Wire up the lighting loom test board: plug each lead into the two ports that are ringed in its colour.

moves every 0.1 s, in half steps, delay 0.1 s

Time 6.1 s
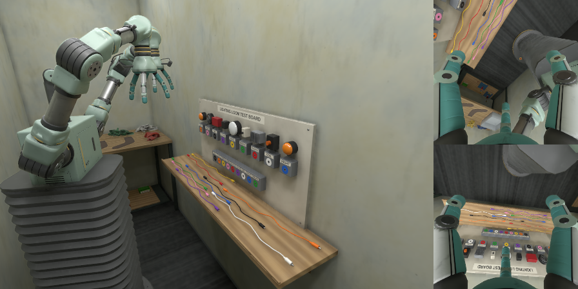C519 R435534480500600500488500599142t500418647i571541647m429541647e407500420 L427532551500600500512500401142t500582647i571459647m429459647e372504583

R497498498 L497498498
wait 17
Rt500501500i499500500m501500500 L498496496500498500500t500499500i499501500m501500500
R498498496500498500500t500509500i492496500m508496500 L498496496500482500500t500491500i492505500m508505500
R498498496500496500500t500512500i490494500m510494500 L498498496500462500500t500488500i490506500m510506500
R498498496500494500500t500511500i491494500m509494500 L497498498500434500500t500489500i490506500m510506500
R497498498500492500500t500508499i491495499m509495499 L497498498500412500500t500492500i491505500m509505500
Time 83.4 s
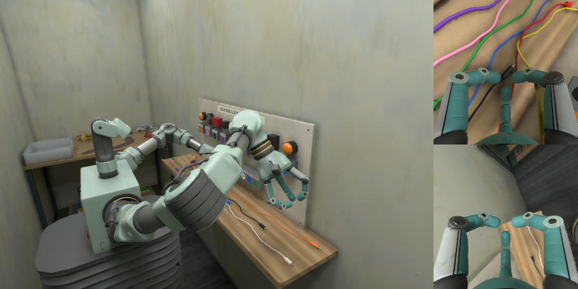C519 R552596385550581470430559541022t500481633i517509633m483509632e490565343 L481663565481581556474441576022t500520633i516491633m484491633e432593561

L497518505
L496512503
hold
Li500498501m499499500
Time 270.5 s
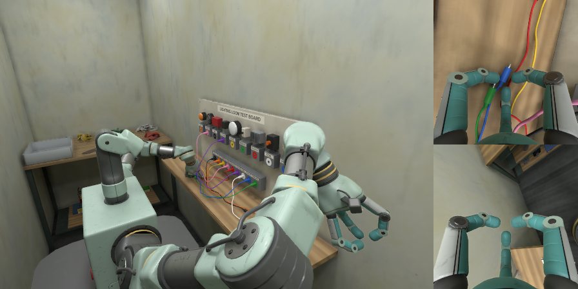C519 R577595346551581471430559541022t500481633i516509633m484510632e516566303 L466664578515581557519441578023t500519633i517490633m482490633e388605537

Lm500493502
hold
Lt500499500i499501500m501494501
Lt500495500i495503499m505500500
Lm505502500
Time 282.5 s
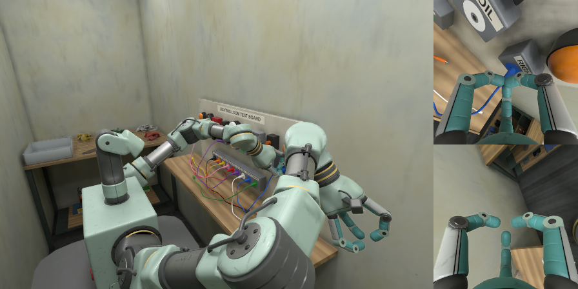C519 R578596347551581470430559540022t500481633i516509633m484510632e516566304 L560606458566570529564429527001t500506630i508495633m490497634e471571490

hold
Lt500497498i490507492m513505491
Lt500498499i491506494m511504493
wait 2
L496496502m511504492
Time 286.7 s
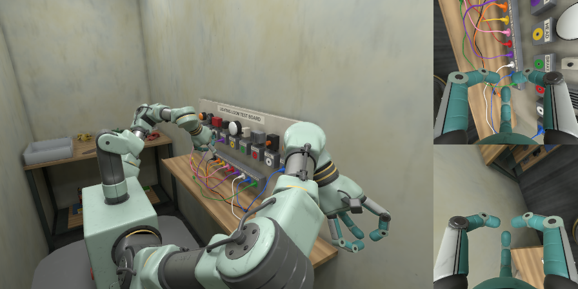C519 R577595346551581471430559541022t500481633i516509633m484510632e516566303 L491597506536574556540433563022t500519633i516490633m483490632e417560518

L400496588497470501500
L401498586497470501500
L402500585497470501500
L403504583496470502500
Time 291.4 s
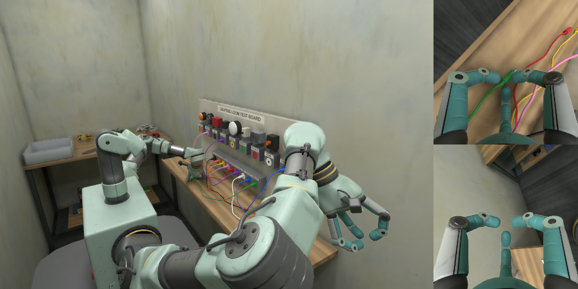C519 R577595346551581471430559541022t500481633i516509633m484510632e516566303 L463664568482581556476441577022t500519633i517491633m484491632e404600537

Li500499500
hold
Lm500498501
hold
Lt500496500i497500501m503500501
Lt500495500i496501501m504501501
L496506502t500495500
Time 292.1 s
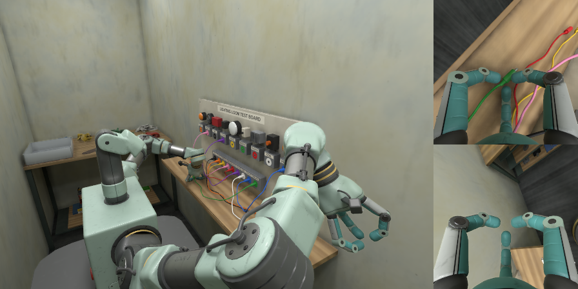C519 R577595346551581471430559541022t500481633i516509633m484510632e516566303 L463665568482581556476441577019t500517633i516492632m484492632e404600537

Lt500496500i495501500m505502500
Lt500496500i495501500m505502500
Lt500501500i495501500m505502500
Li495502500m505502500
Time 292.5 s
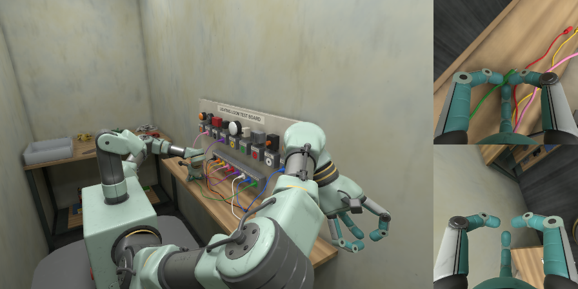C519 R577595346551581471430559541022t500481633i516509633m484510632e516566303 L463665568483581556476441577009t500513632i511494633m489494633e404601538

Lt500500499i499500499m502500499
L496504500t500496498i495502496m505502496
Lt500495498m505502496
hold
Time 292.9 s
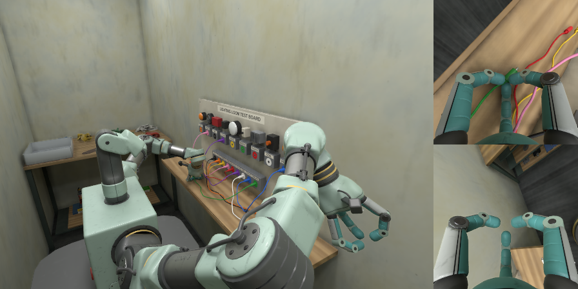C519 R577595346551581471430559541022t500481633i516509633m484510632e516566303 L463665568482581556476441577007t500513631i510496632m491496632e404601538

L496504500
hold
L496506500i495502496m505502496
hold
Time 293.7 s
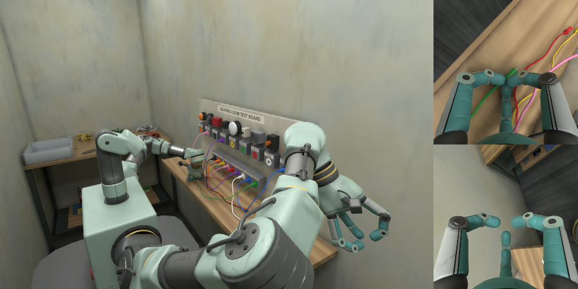C519 R577595346551581471430559541022t500481633i516509633m484510632e516566303 L463665568482581556476441577004t500510629i510496632m491496632e404601538

L497504501t500497500i490503493m510503493
L497498501i490503493m510504493
L496482500500498500500
L496466500t500496499i489504493m511504492
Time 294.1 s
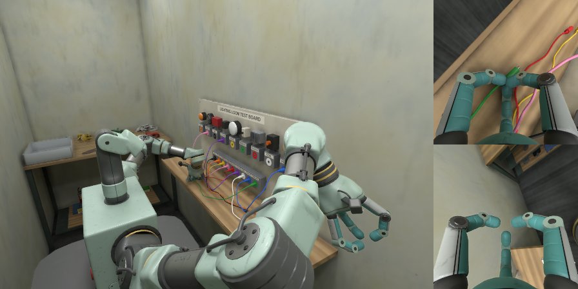C519 R577595346551581471430559541022t500481633i516509633m484510632e516566303 L463665568482581556476441577002t500508629i509497632m491497632e404601537

L498450499
L498448499
L499462497
Lt500497499i490504493m511504493
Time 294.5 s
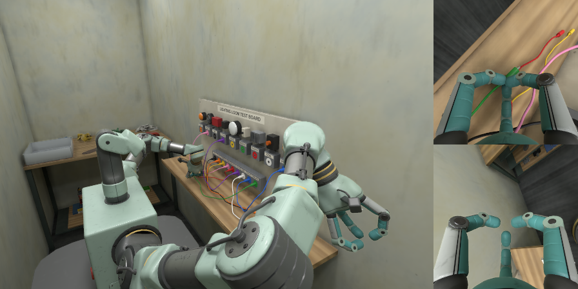C519 R577595347551581470430559540022t500481633i516509633m484510632e516566303 L462658569482581556475441577001t500507629i509497632m491497632e403597537

Lt500498500i492503495m509503495
Lm509503494
Li491503494
Lm510504494
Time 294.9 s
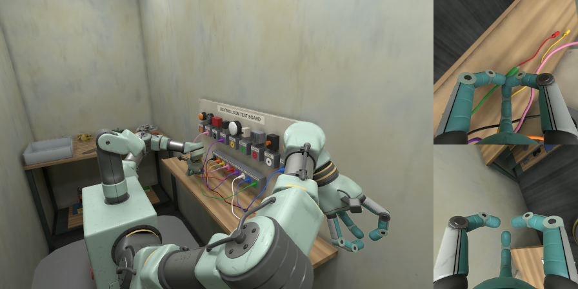C519 R577595347551581470430559540022t500481633i516509633m484510632e516566303 L462657568482581556475441577001t500507630i509497633m491497633e403597537

L497498498t500497499m510504493
L492496493i490504493
L484496484
L472494468t500497498m511505492
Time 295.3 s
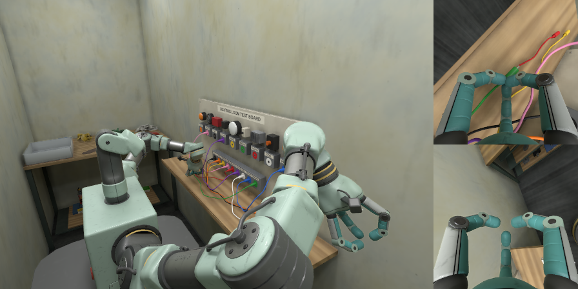C519 R577595347551581470430559540022t500481633i516509633m484510632e516566303 L462657568482581556475441577001t500507630i509497633m492497633e402597537

L459492451i489504492
L448488438t500496498
L443482431500502500500
L448466434500508500500i489505492
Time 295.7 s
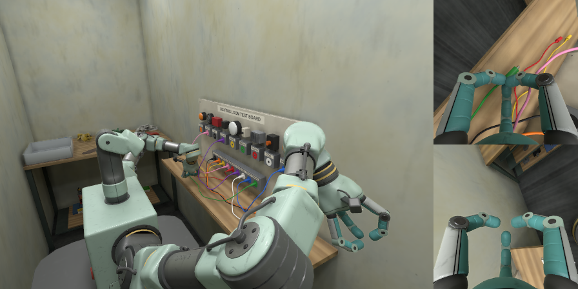C519 R577595347551581470430559540022t500481633i516509633m484510632e516566303 L455655559482581556475441577001t500507630i509497633m492497633e395597536

L461444443502516501500t500495497i488505491m513506490e460478489
L479414460502524501500e459466486
L492392473502532501500i487505491e464456482
L504374481500538500500
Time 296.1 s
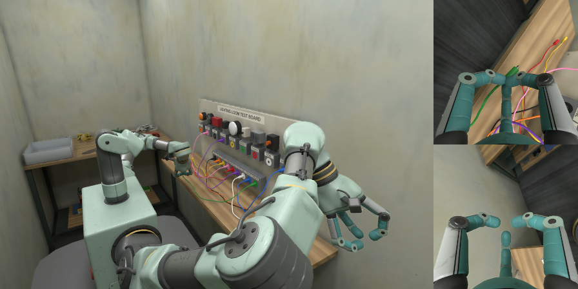C519 R577595347551581470430559540022t500481633i516509633m484510632e516566303 L449645550489580559484440579001t500507630i509497633m492497633e387592534

L510368487502542501500
L511364488502544501500
L513364489502544501500
L517366487502544501500
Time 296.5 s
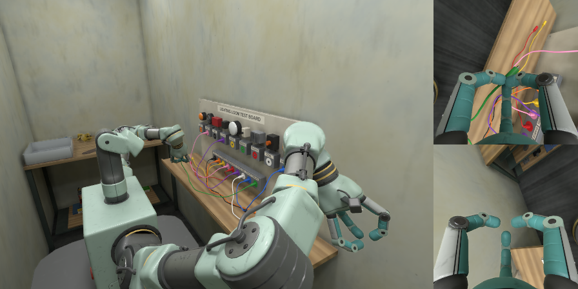C519 R577595347551581470430559540022t500481633i516509633m484510632e516566303 L451622548504580560505440580001t500507630i509497633m491497633e381584530

L523376483502542501500e499464486
L538398473503542499500e515468490
L556424463501544498500e529470493
L579454450501544498500
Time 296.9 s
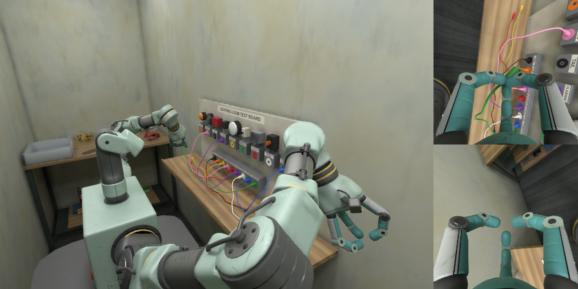C519 R577595346551581470430559541022t500481633i516509633m484510632e516566303 L457601545519579558525439575001t500507630i509497633m491497633e382578528

L595476441501544498500
L606492434503542499500
L610496431501542498500
L610500431501544498500
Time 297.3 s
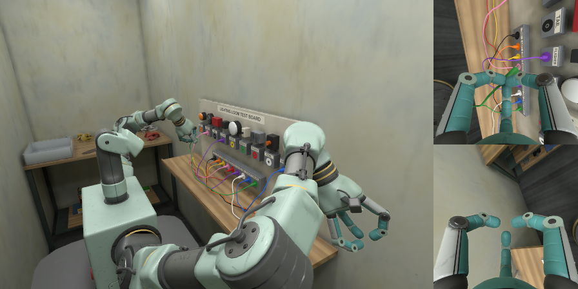C519 R577595347551581470430559540022t500481633i516509633m484510632e516566303 L474597534534579551544438565001t500507630i509497633m491497633e394573528

L609504433501544498500
L605512436501544498500
L602520438501540498500
L599528450499538497500
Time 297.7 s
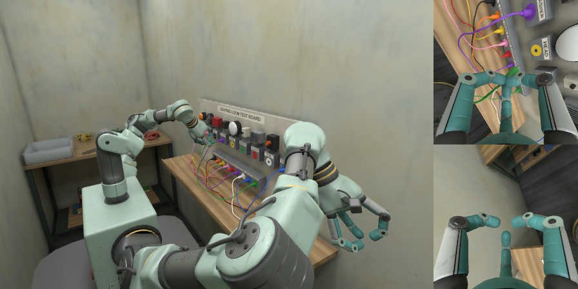C519 R577595346551581470430559540022t500481633i516509633m484510632e516566303 L494599522547578541560438551001t500507630i509497633m491497633e408572528

L595532466499532497500
L585528488499524497500
L572520502501516498500
L550510510501510498500
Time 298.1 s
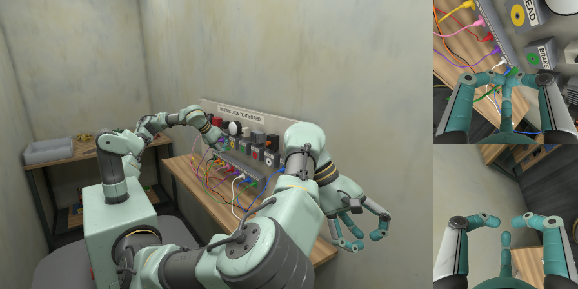C519 R577595346551581471430559540022t500481633i516509633m484510632e516566303 L512604516554578532568438539001t500507630i509497633m491497633e420575528

L531502511
L514498508
L506498506
hold
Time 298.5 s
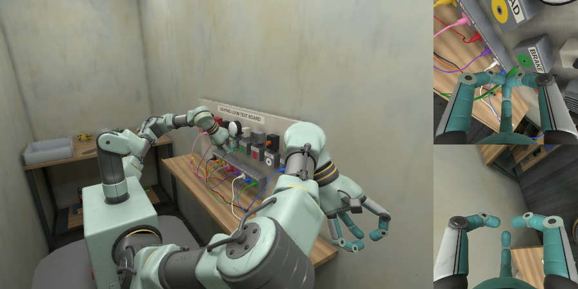C519 R577595346551581471430559541022t500481633i516509633m484510632e516566303 L518605518555578530569437537001t500507630i509497633m491497633e423576528

L499498502
hold
hold
hold
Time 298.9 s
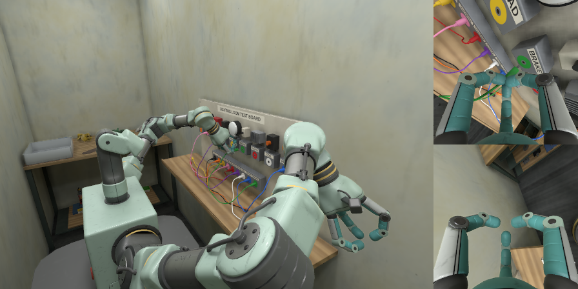C519 R577595346551581471430559541022t500481633i516509633m484510632e516566303 L518605518555578530568437537001t500507630i509497633m491497633e423576528

hold
L508496507500502500500
L517494510
L520498509e516498495
L515504502e514500496
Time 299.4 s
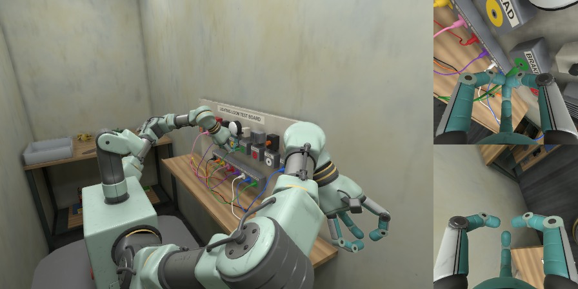C519 R577595346551581471430559541022t500481633i516509633m484510632e516566303 L521605520555578530569437536001t500507630i509497633m491497633e424576527

L511508497e511502497
L509510496
L507506499
L505500503
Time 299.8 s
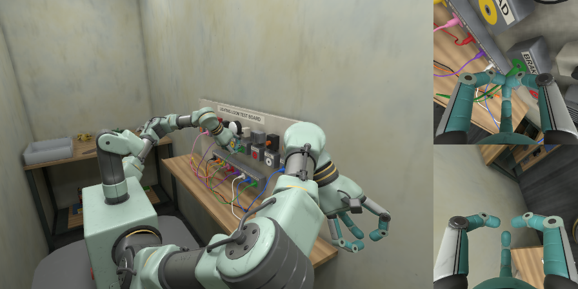C519 R577595346551581471430559541022t500481633i516509633m484510632e515566303 L523607519555578530569437536001t500507630i509497633m491497633e426576527

L503496506i487506490
L504494509
L504494509
hold
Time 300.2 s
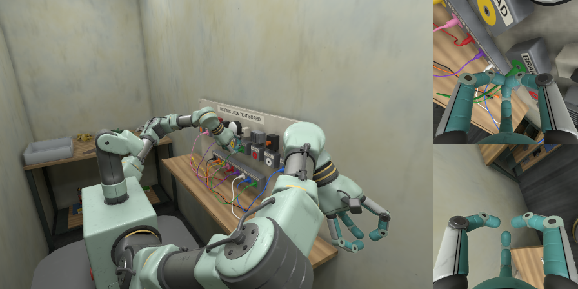C519 R577595346551581471430559541022t500481633i516509633m484510632e516566303 L523606520555578529569437537001t500506630i508496633m492496633e426576527

hold
hold
hold
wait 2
L503498502502500497500
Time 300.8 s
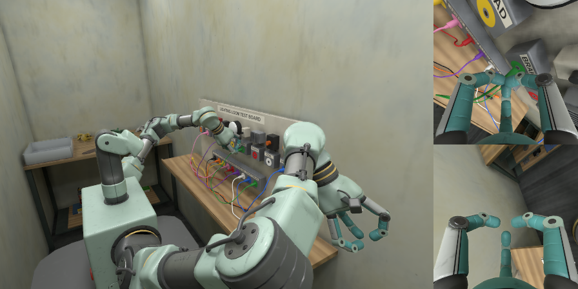C519 R577595346551581471430559541022t500481633i516509633m484510632e516566304 L523606520555578529569437536001t500506630i508496633m492496634e426576527

L509496505505500491500
L514496508509502484500
L520494514511502481500
L522494517509500484500
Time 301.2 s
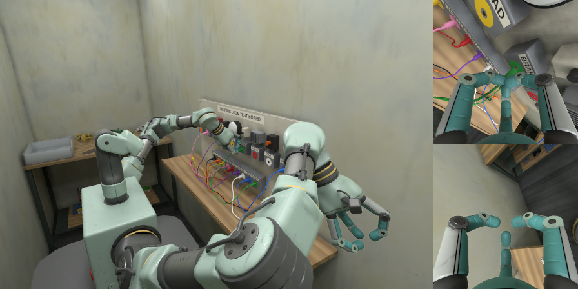C519 R577595346551581471430559541022t500481633i516509633m484510632e516566304 L524606520558575531567434535001t500506630i508495633m491495634e426577527

L525496517506500490500
hold
L506502506
L496504500i487509491
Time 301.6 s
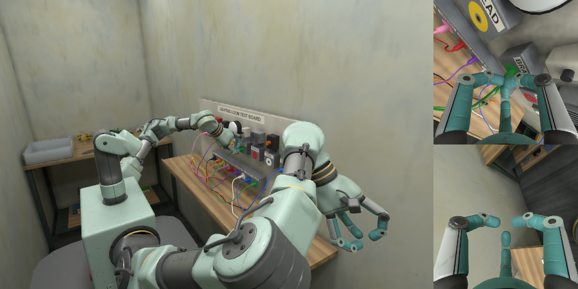C519 R576595346551581471430559541022t500481633i516509633m484510632e516566304 L525605521563570533562429532001t500504629i509494633m491494633e425579528

L494504499
hold
hold
hold
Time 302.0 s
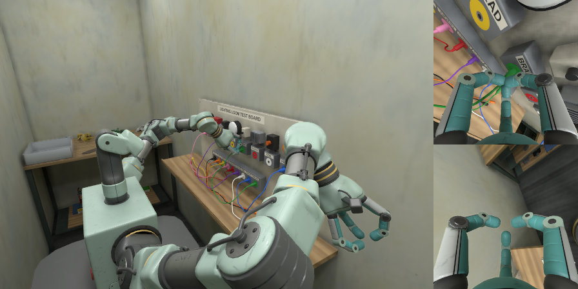C519 R577596347551581470430559541022t500481633i516509633m484510632e516566304 L525606521563570534562428532001t500506630i509496633m491496633e424579529

hold
hold
hold
R491502508500502500500
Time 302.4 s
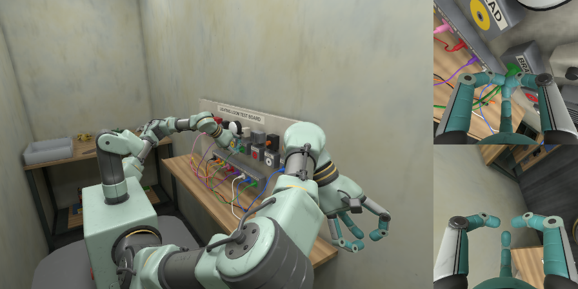C519 R577595346551581471430559541022t500481633i516509633m484510632e516566303 L525606521563570534562428532001t500506630i509496633m491496633e424579529

R479510520 L497496501t500500499i492504493m509504493
R460520542500506500500 L496496500t500507501i501499497m500499497
R445530561500508500500 L494496499t500512503i507495499m493495499
R430536575500512500500 L491492495t500511503i508494500m492493500
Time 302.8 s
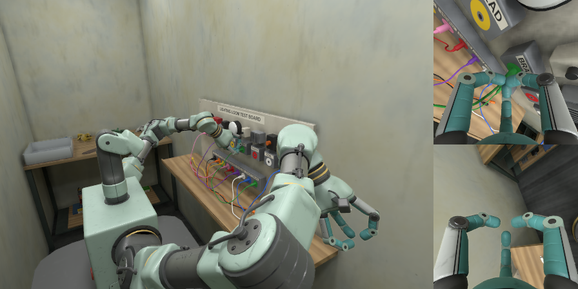C519 R572599352550581469431559543022t500481633i516509633m484510632e517565306 L525606521564570534562428532006t500512631i510495631m490496632e424579529

R422540585500512500500 L483488493t500508502i508494501m492494501
R419538587500512500500 L475478488t500503501i504497501m496497501
R419536587502512501500 L465468485498498499500t500501500
R419534587502512501500 L458458485500494500500
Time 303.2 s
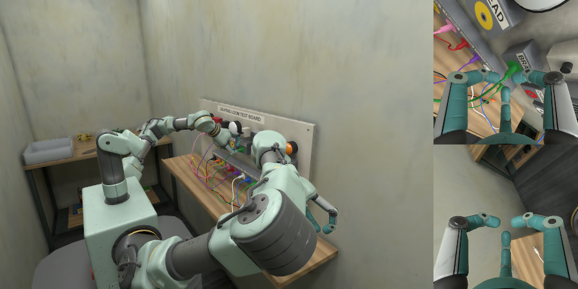C519 R558606368548580465435559547022t500481633i516509633m484510632e522561318 L521603519564569534562428532023t500519633i517490632m483490633e421578528

R419534587502512501500 L450448490499488502500i499500500
R420536588500512500500e525482611 L446442502498482503500
R420536588500514500500 L442438513495474504500
R421540586502514501500 L440440526495466504500
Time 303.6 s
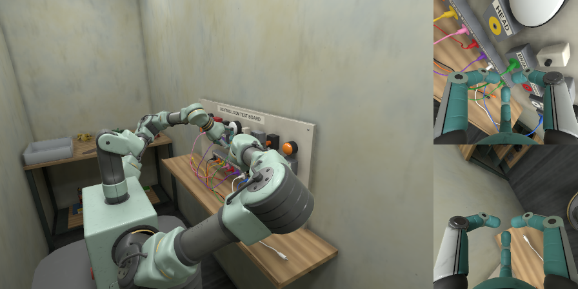C519 R544613383545580461439560552022t500481633i516509633m484510632e526558337 L512594519559571539559429539023t500519633i516490632m483490633e416572526

R422544585502514501500e523510621 L436446533497462505500
R427554580502512501500e521518622 L434458539497460505500
R430562575502512501500 L432466540497458505500
R438574566501512503500 L427480544495458504500
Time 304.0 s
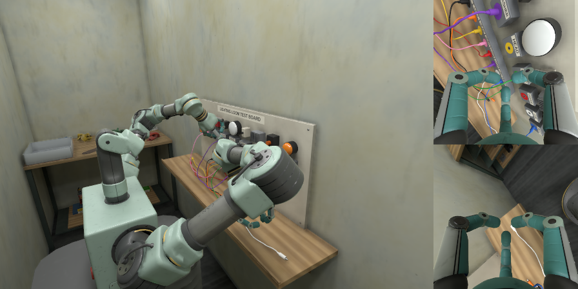C519 R531622398542580458443559557022t500481633i516509633m484510632e530560359 L500586526546573550550432554022t500519633i516490632m483490633e411565523

R450586552501514503500 L424488545495458504500
R470600533500514500500 L423494546495458504500
R483610518500512500500 L423496546495458504500
R493614505502512501500 L423496546494460503500
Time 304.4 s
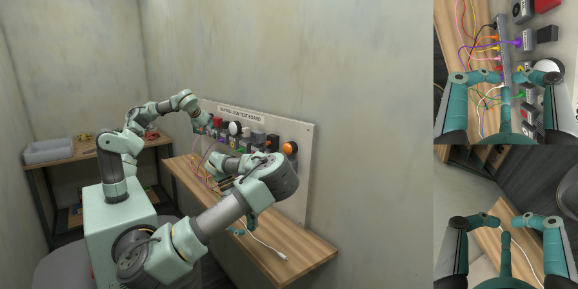C519 R524639406538580454448560561022t500481633i516509633m484510632e536574375 L486585535531576557535435567022t500519633i516490632m483490633e405563522

R500612500502512501500 L426498545494460503500
R511598504502510501500 L426504545494460503500
R523578513500508500500 L426512546494458503500
R541548525 L427524544495460502500
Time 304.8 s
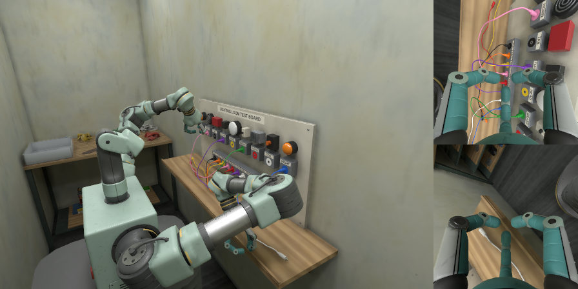C519 R525658407535581452452559565022t500481633i516509633m484510632e541589379 L473586544515579560519439577022t500519633i516490632m483490633e398562521

R554526535 L431532541495464502500
R566510542503500499500 L440538537496472502500
R569504544 L449534529497478501500
R569500541 L463526521499486502500
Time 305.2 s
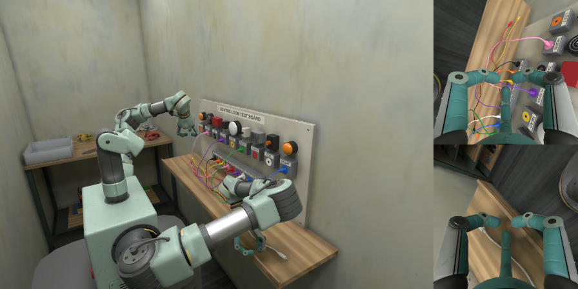C519 R536661415534581452453559566022t500481633i516509633m484510632e541591381 L461593552503581559504441581022t500519633i516490632m483490633e392566523

R563498538 L475516511500492500500
R546498528 L488506505
R530498517 L496500500500498500500
R514498508
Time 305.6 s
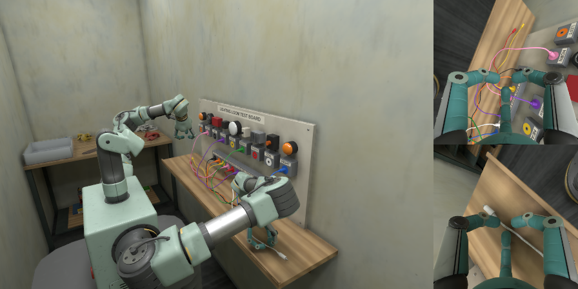C519 R545662421534581452453559566022t500481633i516509633m484510632e540590384 L458596554501581559501441581022t500519633i516490632m483490633e390568524

R507498504
hold
R501498498
hold
hold
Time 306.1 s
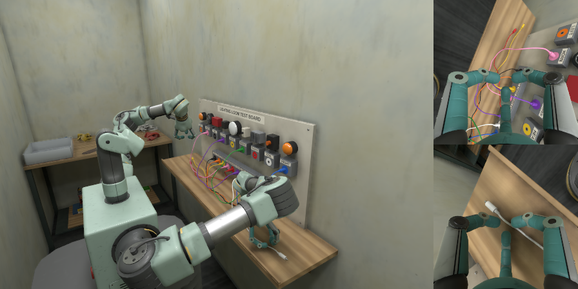C519 R546662421535581452453559566022t500481633i516509633m484510632e540590384 L458596554501581559501441581022t500519633i516490632m483490633e390568524

hold
hold
R500498496 L498496495
R501498494
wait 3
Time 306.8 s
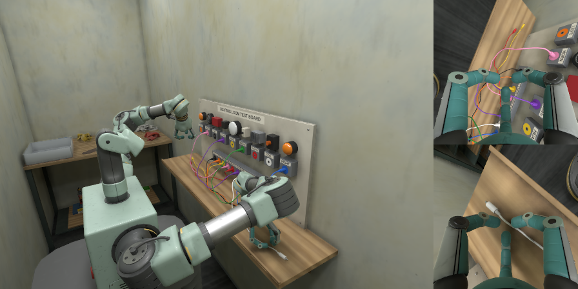C519 R546662421535581452453559566022t500481633i516509633m484510632e540590384 L458596553501581559501441581022t500519633i516490632m483490633e390568524

R503496490
R510496483
R520494468500498500500
R528494458
R528498458500498500500
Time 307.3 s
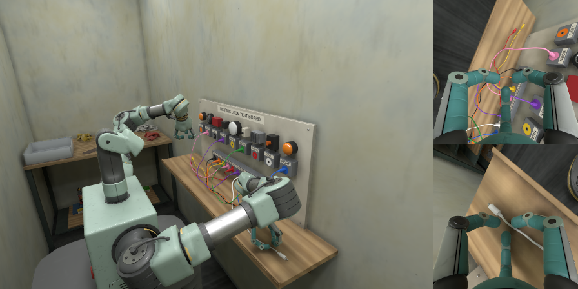C519 R549661418535581453452559565022t500481633i516509633m484510632e541590379 L458596553501581559501441581022t500519633i516490632m483490633e390568524

R521504466500498500500
R512512479
R507518488
R502518492
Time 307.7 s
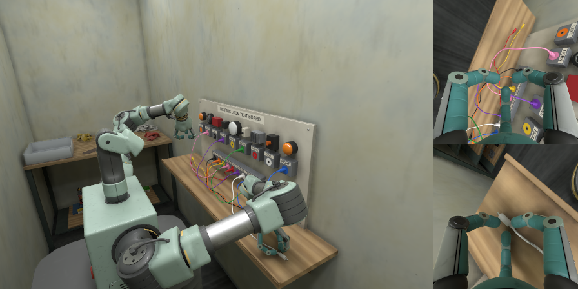C519 R553663413535581453451559565022t500481633i516509633m484510632e542591375 L458595553501581559501441581022t500519633i516490632m483490633e390568524

R501514494
hold
hold
Ri500501500
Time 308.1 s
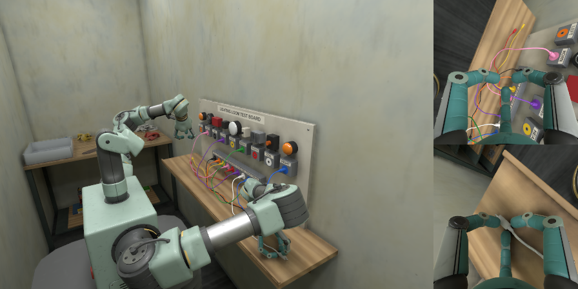C519 R553664412535581453451559565021t500481633i516508632m484509632e543592375 L458596553501581559501441581022t500519633i516490632m483490633e390568524

Rm500501501
Ri500502501
Rt500504500i497499501m503499501
R500504496t500505500i496499501m504498501
R499504497t500505500i495498500m504498500
Rt500505500i495498500m505498500
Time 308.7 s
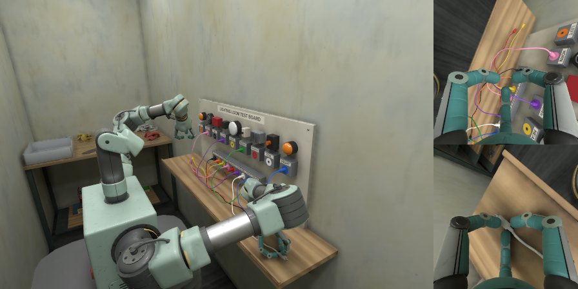C519 R553665412535581453451558565015t500485633i514507633m486507633e543592375 L458596553501581559501441581022t500519633i516490632m483490633e391568524

R498504499t500502500i495498500m505498500
R497506498t500499500i495498500m505498500
Rt500501498i497499498m503499498
Rt500505497i495499496m505499496
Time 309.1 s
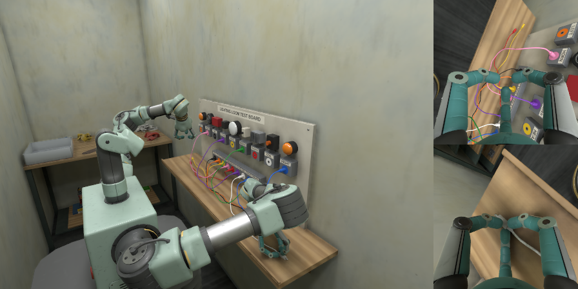C519 R553665413536581453452559565011t500485633i511505634m488505634e543592375 L458596553501581559501441581022t500519633i516490632m483490633e391568524

R500506496
R500506496t500504499
Rt500502500m505500497
R500504496
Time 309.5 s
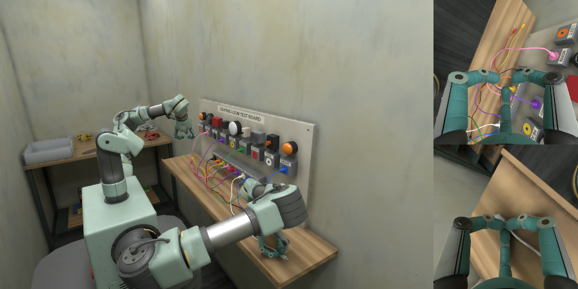C519 R552665413536581453452559565007t500488630i510504631m489505632e543592375 L458596553501581559501441581022t500519633i516490632m483490633e390568524

R500498496
R500482496
R500466496
R498450496i496498497m504498497
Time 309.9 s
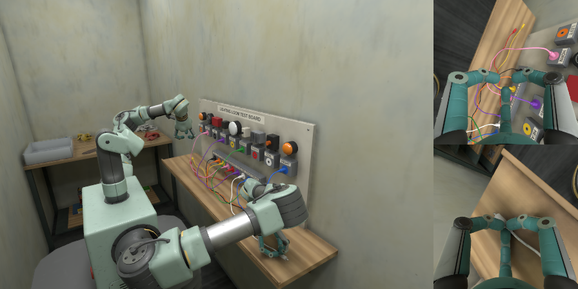C519 R553664413535581453451559565006t500489631i509505632m490505631e542590375 L458596553501581559501441581022t500519633i516490632m483490633e391568524

R498450496t500502499i495497497m505497497
R498464496t500503499i494497497m506497497
R499482497i493497496m507497496
Rt500504498i492497495m508497495
